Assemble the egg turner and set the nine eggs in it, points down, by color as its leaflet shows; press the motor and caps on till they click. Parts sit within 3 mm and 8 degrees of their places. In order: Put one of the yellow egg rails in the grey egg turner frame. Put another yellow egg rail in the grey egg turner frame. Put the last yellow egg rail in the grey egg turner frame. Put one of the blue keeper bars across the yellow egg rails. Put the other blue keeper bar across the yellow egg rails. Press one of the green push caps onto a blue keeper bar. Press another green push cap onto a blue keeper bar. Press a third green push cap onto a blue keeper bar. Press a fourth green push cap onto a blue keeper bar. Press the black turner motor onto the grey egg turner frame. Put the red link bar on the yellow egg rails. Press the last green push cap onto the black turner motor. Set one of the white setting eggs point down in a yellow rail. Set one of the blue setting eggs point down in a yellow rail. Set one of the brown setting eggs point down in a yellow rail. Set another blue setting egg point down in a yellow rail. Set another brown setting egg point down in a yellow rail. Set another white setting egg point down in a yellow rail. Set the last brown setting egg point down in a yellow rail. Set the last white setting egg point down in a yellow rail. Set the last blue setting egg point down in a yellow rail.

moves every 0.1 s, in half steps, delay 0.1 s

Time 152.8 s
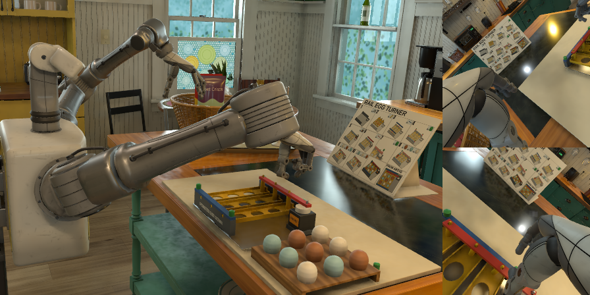C515 R556604554496600500580503559013t516529622i518572623m507547580r489544571e523541453 L472566649500600500401500488104t509510633i525388635m506387635r489387631e376566664

R547520431502464499500e498526437
R547520431502464499500
R547520431502464499500
R547522431500464500500
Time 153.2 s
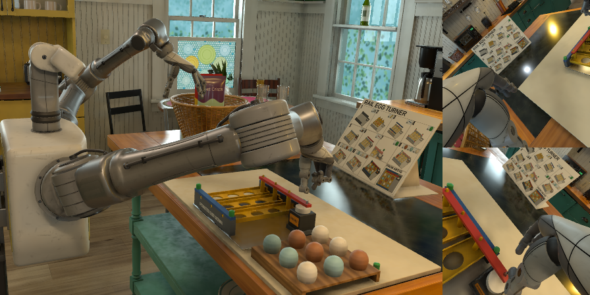C515 R567608540497600500561502579013t516529622i518572623m507547580r489544571e522546438 L472566649500600500401500488104t509510633i525388635m506387635r489387631e376566664

R547522431500464500500
R545520432502462499500
R545520432502462499500
R547520431499464498500
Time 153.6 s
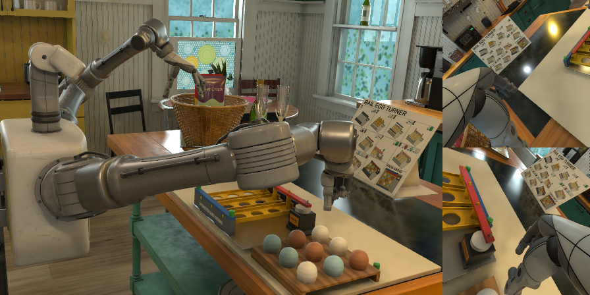C515 R577613525498600500537501593013t516529622i518572623m507547580r489544571e521553429 L472566649500600500401500488104t509510633i525388635m506387635r489387631e376566664

R547520431499464498500e511532501
R546520433500464500500e513532510
R546520433499464498500e517534517
R546522433499462498500
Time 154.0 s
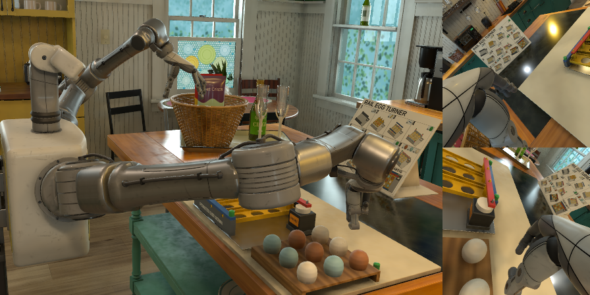C515 R587618510499600500511500599013t516529622i518572623m507547580r489544571e522560427 L472566649500600500401500488104t509510633i525388635m506387635r489387631e376566664

R543520436502464499500
R538518443500468500500
R530514452499474498500
R522510467499482498500
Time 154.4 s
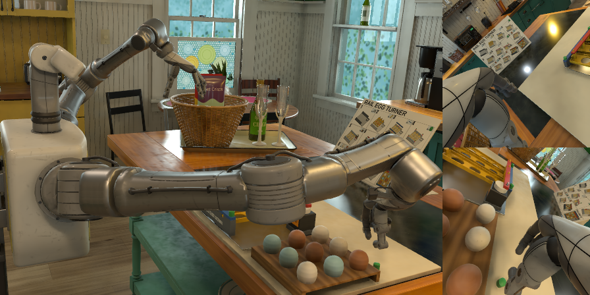C515 R597623497499600501486499599013t516529622i518572623m507547580r489544571e526568432 L472566649500600500401500488104t509510633i525388635m506387635r489387631e376566664

R512506480497490500500
hold
hold
R497496500499500498500
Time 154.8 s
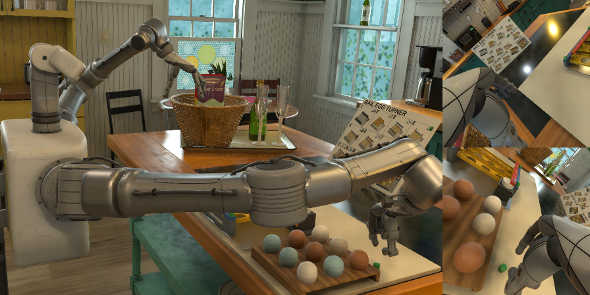C515 R599624494499600500479500598013t516529622i518572623m507547580r489544571e528570436 L472566649500600500401500488104t509510633i525388635m506387635r489387631e376566663

hold
R499498498
R499506498
R496518498
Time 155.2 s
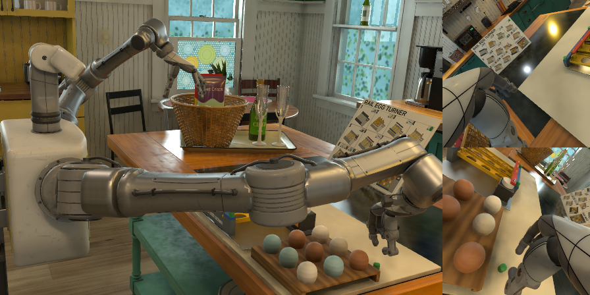C515 R599624494500600500479500598013t516529622i518572623m507547580r489544571e528570436 L472566649500600500401500488104t509510633i525388635m506387635r489387631e376566663

R496530498e500510503
R495542497
R496540498
R496530498
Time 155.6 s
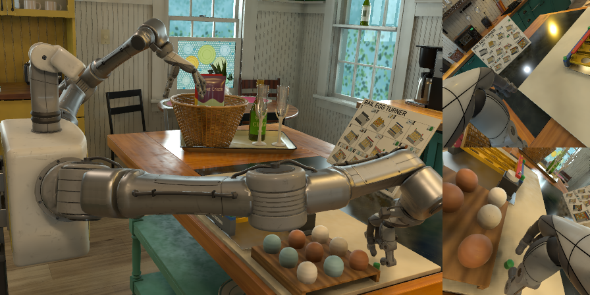C515 R599632493500600500479500598013t516529622i518572623m507547580r489544571e528572435 L472566649500600500401500488104t509510633i525388635m506387635r489387631e376566663

R497516500
R497506500
hold
Rt500502500i500499500
